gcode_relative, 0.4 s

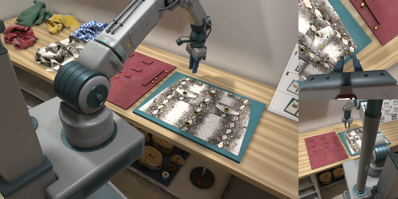R 691 69 84, 0 0 -100, 46 89 0, 27. Base. Camera -211 -485 712, 58 53 -62, 70 -72 4

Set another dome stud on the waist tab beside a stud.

G91 G1 X-13.3 Y75.3 Z-8.3 A-0.1 B0.1 C-15.0 S27.0
